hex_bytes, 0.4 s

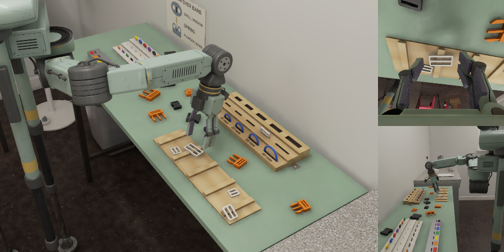R 32 844 1071, -18 97 -16, 68 0 -73, 68. Base. Camera 901, 0 60 80, 100 0 0

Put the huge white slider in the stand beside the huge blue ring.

83F7F88DF8008008006E9800800800
